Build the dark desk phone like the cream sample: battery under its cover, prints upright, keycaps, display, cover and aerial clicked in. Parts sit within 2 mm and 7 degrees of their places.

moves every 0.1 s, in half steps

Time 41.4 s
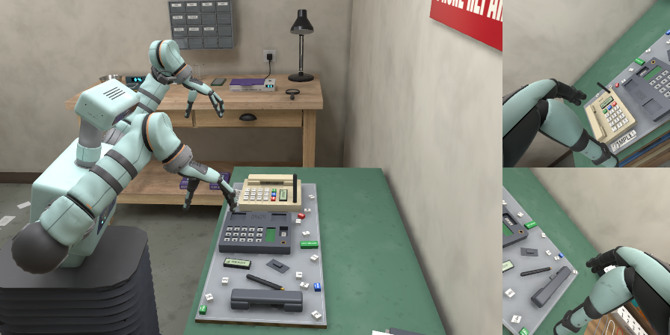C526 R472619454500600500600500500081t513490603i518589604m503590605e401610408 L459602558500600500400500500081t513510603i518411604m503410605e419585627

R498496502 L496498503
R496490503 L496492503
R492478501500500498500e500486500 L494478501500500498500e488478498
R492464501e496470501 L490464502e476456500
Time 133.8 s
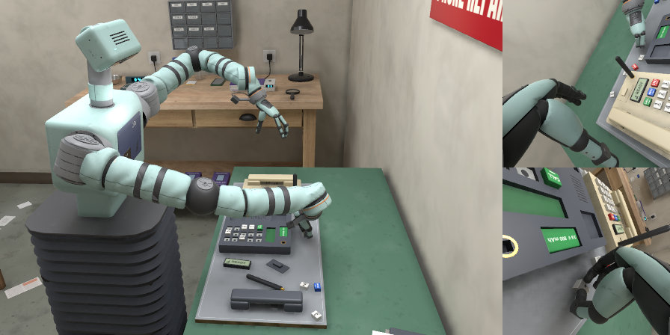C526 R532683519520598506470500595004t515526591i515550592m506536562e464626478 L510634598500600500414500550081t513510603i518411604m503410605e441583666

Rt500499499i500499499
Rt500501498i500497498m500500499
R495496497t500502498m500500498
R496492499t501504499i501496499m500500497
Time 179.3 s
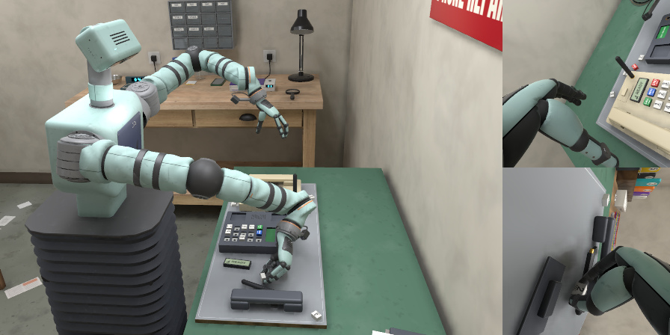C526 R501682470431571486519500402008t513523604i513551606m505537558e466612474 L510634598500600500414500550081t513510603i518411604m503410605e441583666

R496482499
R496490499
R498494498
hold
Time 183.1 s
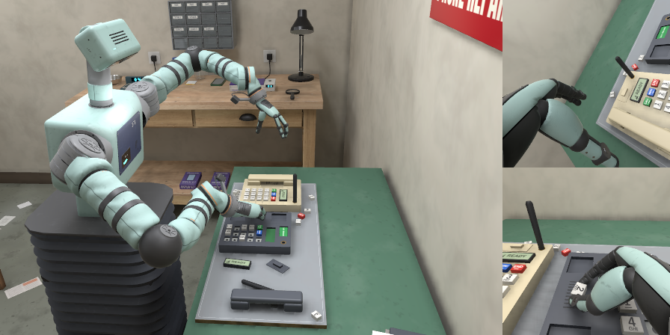C526 R497675533525571566593500463009t513523604i513552606m506538554e445636442 L510634598500600500414500550081t513510603i518411604m503410605e441583666

Rt500498500i500502500
R500498500t501498500i500502499
Rt500497500i499503500
Rt500493500i500510500m500500502
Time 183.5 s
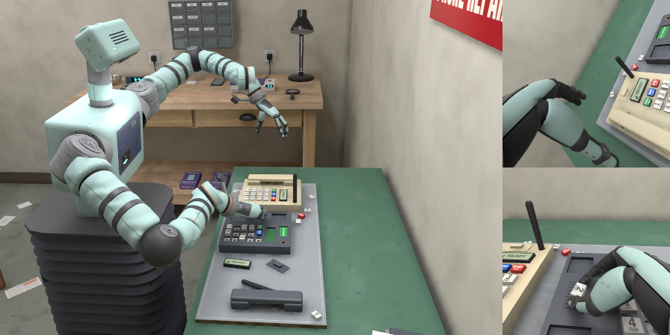C526 R498675533525571566593500463012t513521605i513553606m506538554e445636442 L510634598500600500414500550081t513510603i518411604m503410605e441583666

Rt500495500i500509500
Rt500498500i500509499m500498504
Rt500502500i500504499m500500505
R498492498i500499500m500500505
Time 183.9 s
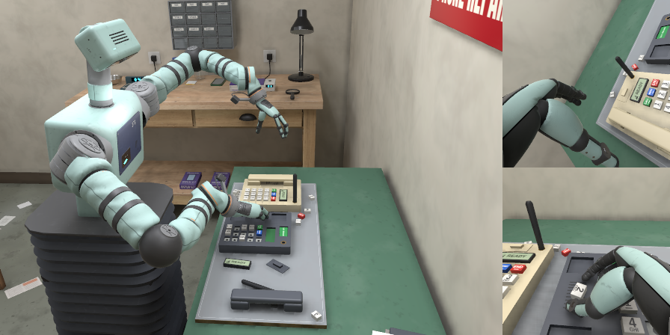C526 R498675533525571566593500463021t513516605i513563605m506537558e445636442 L510634598500600500414500550081t513510603i518411604m503410605e441583666

R498484498502500498500m500500504e496504499
R498474500e494508499
R496466501500500500500e498502498
R496470499
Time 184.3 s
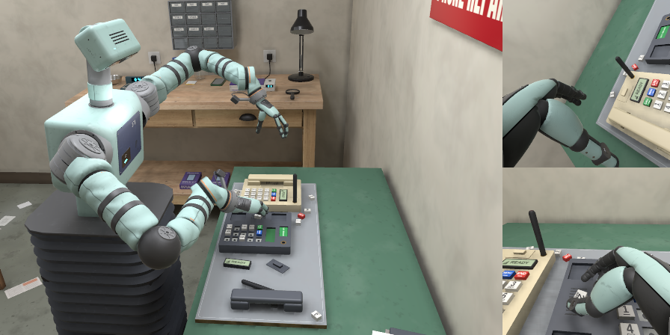C526 R498670534526571566593500464018t513518605i513561605m506537562e444636442 L510634598500600500414500550081t513510603i518411604m503410605e441583666

R498484498
hold
hold
Rt500499500i500501500
Rt499493501i499508501
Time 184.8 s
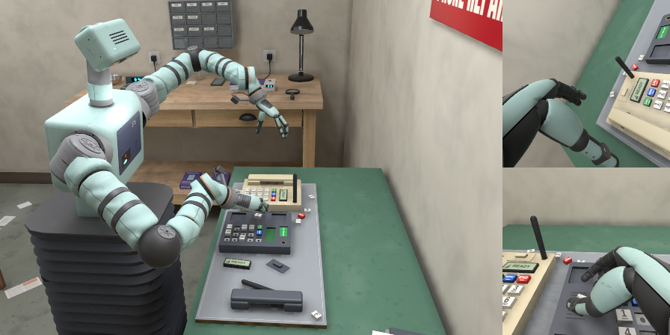C526 R498669534526571566593500463018t513518605i513561605m506536562e444636442 L510634598500600500414500550081t513510603i518411604m503410605e441583666

Rt499483501i499518501
Rt500476499i500525499
Rt501477497i501521497
Rt501485497
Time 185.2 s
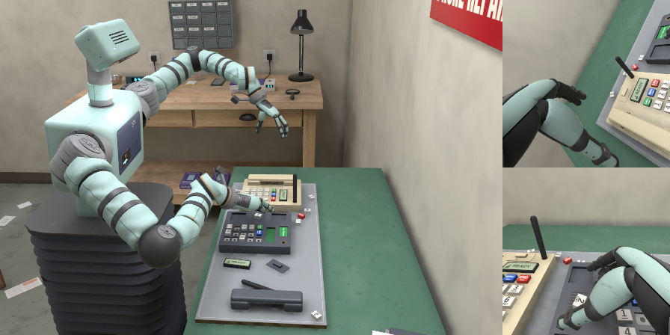C526 R497669534526571566593500463054t513494604i513586605m506536562e444636442 L510634598500600500414500550081t513510603i518411604m503410605e441583666

hold
Rt500497500
hold
hold
R503482485498498500500t500508501i500496501
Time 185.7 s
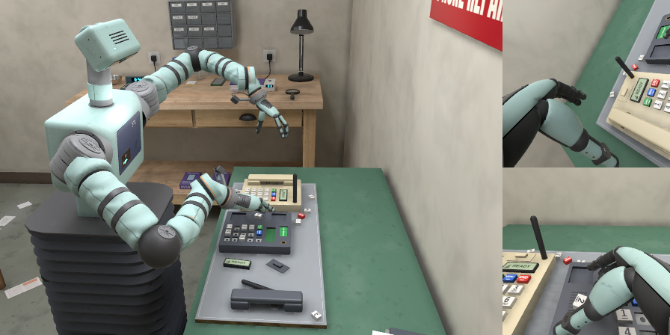C526 R497669534526571566593500463060t513489603i513586605m506536562e444636442 L510634598500600500414500550081t513510603i518411604m503410605e441583666

R509470470496494501500t500512497i500490495
R516474446492488501500t500515491i500488491
R525482426489484504500t500513488i500491489
R531488413485480505500t500511489i500492488e478418449
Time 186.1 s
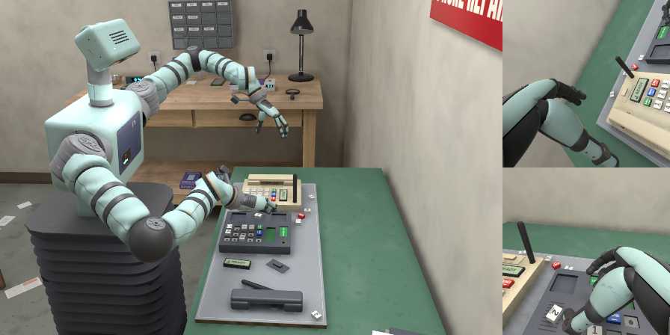C526 R501664522519575563596500471037t513505597i513572598m506536562e442625433 L510634598500600500414500550081t513510603i518411604m503410605e441583666

R532492409480476504500t500511493i500491493e478414457
R532494409478474504500t501511497i501490496
R530494411478472504500t500507499i501491499
R530494411478470502500i500495500
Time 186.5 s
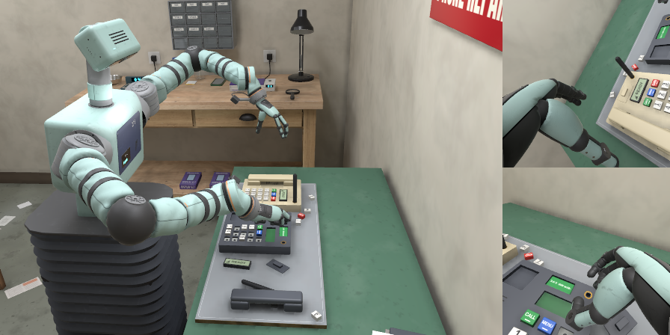C526 R508664502505584554600500490020t514517591i514562591m506536562e437607425 L510634598500600500414500550081t513510603i518411604m503410605e441583666

R531494413476468500500i500495500
R531494415475468498500i500496500
R531494415475470497500t500501500
R529496415475470495500t501503500
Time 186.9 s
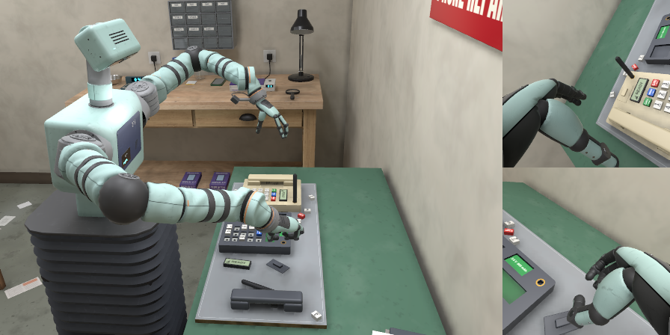C526 R514663485496591540599500511016t513518591i514557591m506536562e436596425 L510634598500600500414500550081t513510603i518411604m503410605e441583666

R527498416475468495500t500501500i500499500
R525498416477468494500t501506498i501494498m500500499
R525498414478468492500t500501500i500499500m499500500
R527500414478470490500t501506498i501495498m500500499
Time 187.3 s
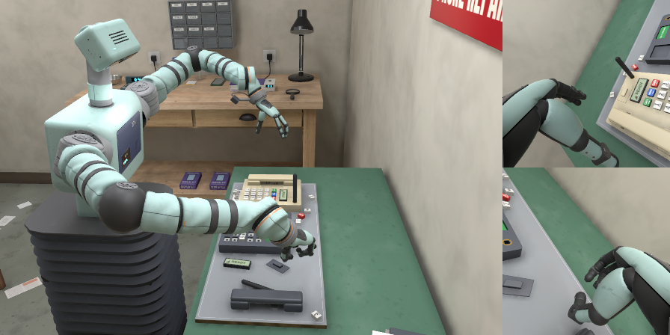C526 R521664462493598520593500537010t514523590i515553590m506536562e435602424 L510634598500600500414500550081t513510603i518411604m503410605e441583666

R529504413478472490500t500500501i499503501m500500501
R527514414480476490500
R525526418484478491500t500498501
R521540435488482492500
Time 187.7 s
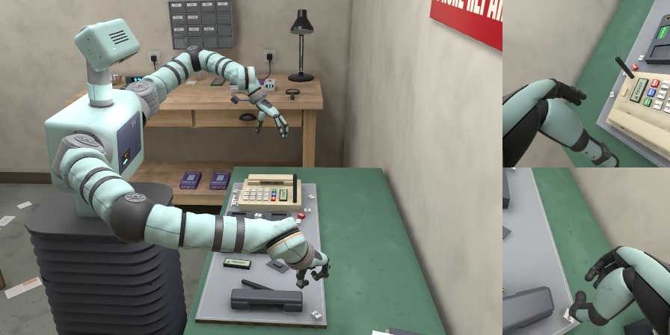C526 R528667443497600505584500554010t514523591i514555591m506536562e439609427 L509634598500600500414500550081t513510603i518411604m503410605e441583666

R514548455491488494500i500501500
R507546474493494495500
R501538492
R498520498
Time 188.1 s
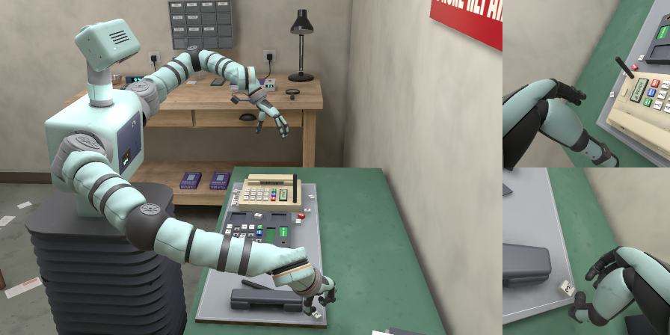C526 R530678436500600501581499559011t514523591i514556591m506536563e443617432 L510634598500600500414500550081t513510603i518411604m503410605e441582666

hold
hold
hold
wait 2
R496494503
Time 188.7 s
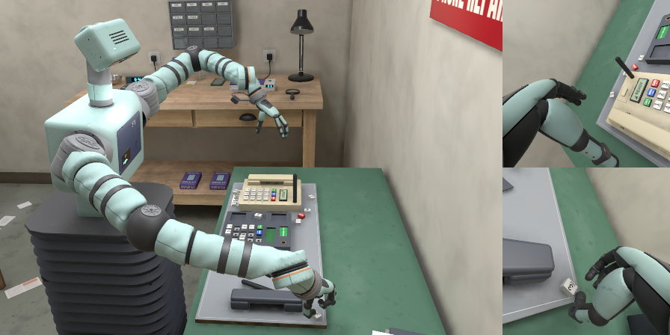C526 R530679436500600501581499559011t514523591i514556591m506536563e443618432 L510634598500600500414500550081t513510603i518411604m503410605e441582666

hold
hold
hold
R498490502500510500500t500496500i500503500
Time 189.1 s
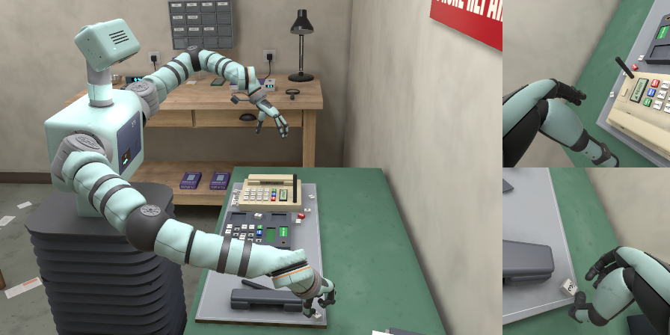C526 R530678436500600501581500558011t514523591i514556591m506536563e443618432 L510634598500600500414500550081t513510603i518411604m503410605e441582666

R498484502500524500500e489474484
R496486503500540500500t500497500
R494490503500556500500
R496492503498566500500
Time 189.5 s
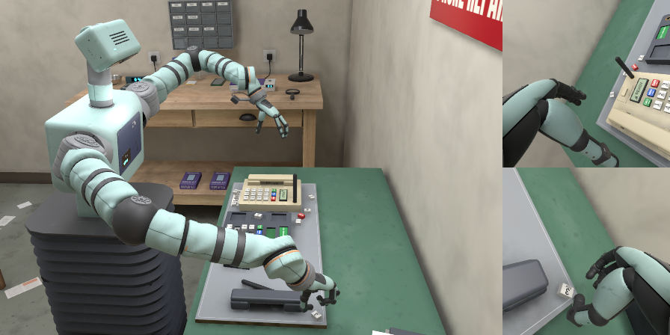C526 R530676436500600500596500526016t514519591i514559591m506536563e439610427 L509634598500600500414500550081t513510603i518411604m503410605e441583666

R496494503500570500500
R495494505502572500500
R495494505500572500500
R498496502500572500500
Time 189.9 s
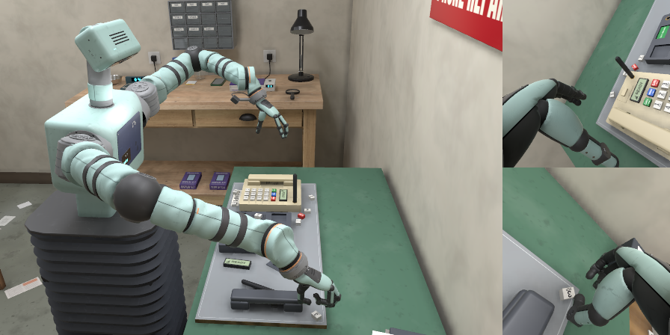C526 R529676437500600500596500473016t514519591i514559591m506536563e441598429 L510634598500600500414500550081t513510603i518411604m503410605e441583666

R498496500500574500500e532490531
R496496503500574500500
R498496502498570500500
R498498502498562500500
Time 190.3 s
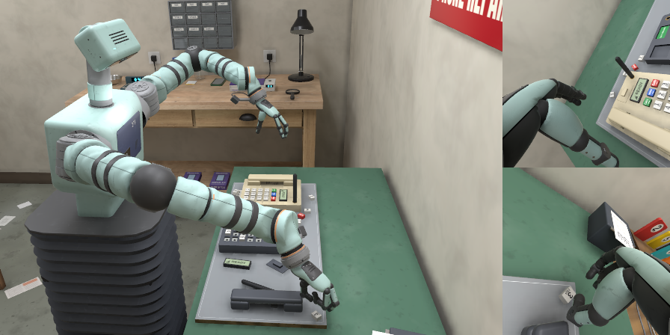C526 R530676437500600500569500428016t514519591i514559591m506536563e448597435 L509634598500600500414500550081t513510603i518411604m503410605e441583666

R496500503500552500500
R494502503500538500500
R496504503500526500500
R498502500500514500500
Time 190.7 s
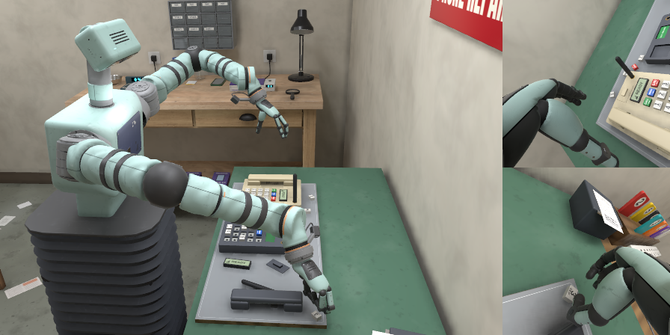C526 R529677438501600500548500413016t514519591i514559591m506536563e452598441 L510634598500600500414500550081t513510603i518411604m503410605e441583666

hold
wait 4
R496498499
hold
hold
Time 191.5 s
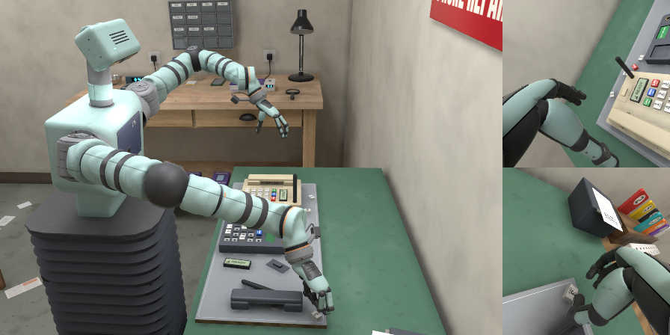C526 R529677437501600500548500412016t514519591i514559591m506536563e452599441 L510634598500600500414500550081t513510603i518411604m503410605e441583666

hold
R498506500
R498516498
R498520498
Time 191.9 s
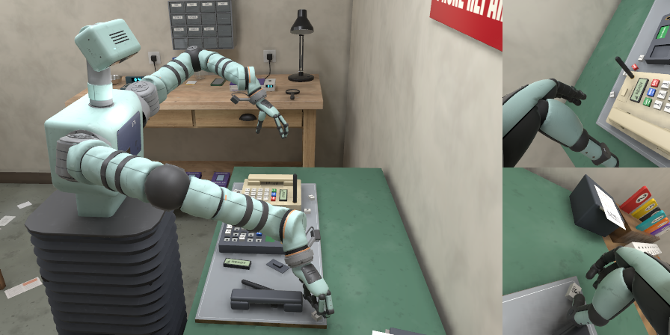C526 R529680437500600500548500412016t514519591i514559591m506536563e453600441 L510634598500600500414500550081t513510603i518411604m503410605e441583666

R498518498
R498514500
R496510501
R496504501
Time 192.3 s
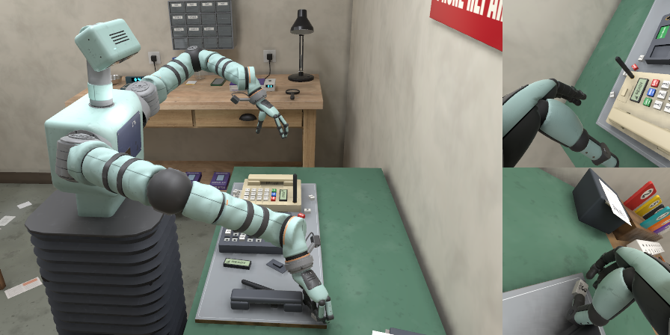C526 R529683437500600500548500412016t514519591i514559591m506536563e453602442 L510634598500600500414500550081t513510603i518411604m503410605e441583666

R498500500
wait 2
Rt500503500i500497500
Rt500505500i500495500
hold
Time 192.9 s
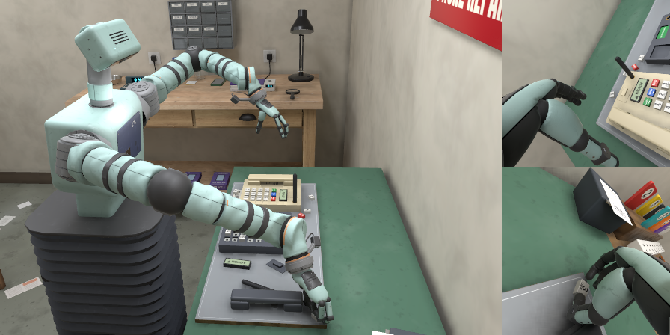C526 R529684437500600500548500412013t514521591i514557591m506536563e453603442 L510634598500600500414500550081t513510603i518411604m503410605e441583666

Ri500495500
Rt500502500i500495500
Ri500495500
Rt500498499i500499499
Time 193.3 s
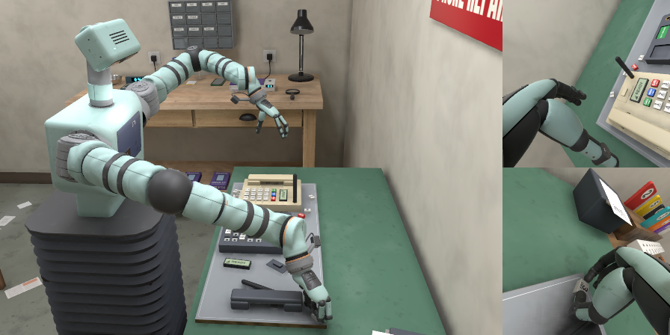C526 R529683437501600500548500412008t514524591i515553592m506536563e453603442 L510634598500600500414500550081t513510603i518411604m503410605e441583666

Rt500501498i500498498m500500499
Rt500502498i500497498m500500497
R498494498t501504499i501496499
R498490498m500500497
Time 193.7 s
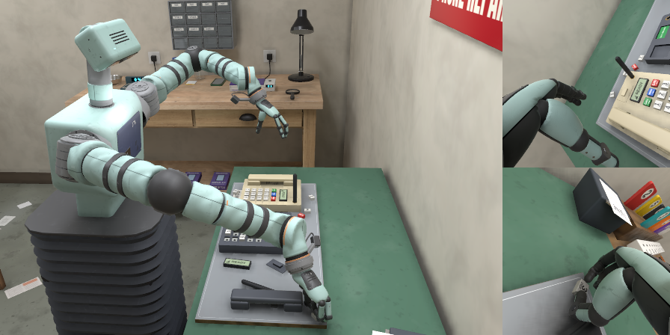C526 R529683437500600500548500412008t514524590i515552591m506537560e453603442 L510634598500600500414500550081t513510603i518411604m503410605e441583666

R498484500t500504499i501494498m500500497e505490505
R496480501t500506498i501493497
R496484501m500500497
hold
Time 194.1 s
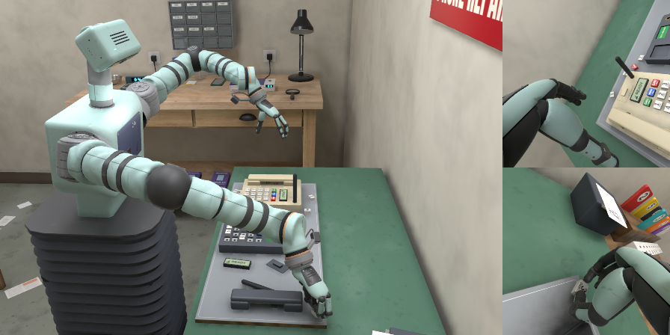C526 R529680437501600500548500412008t515524591i515552592m506537557e453600442 L510634598500600500414500550081t513510603i518411604m503410605e441583666

hold
Rt500507497i501493497m500500498
R498494500
R496476503500496500500
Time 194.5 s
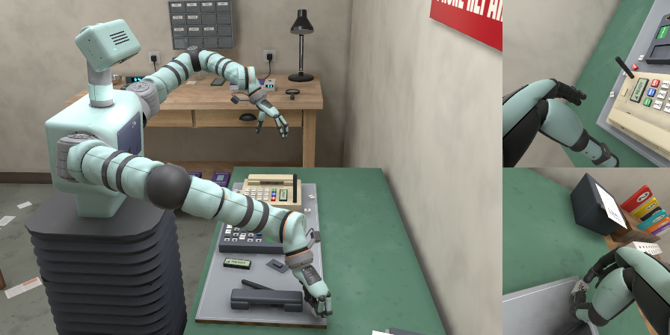C526 R529680437500600500548500412008t514524591i515552592m506537555e453600442 L510634598500600500414500550081t513510603i518411604m503410605e441583666

R492458510500488500500m500501498
R483450528500476500500
R472456544500462500500
R467470555500450500500
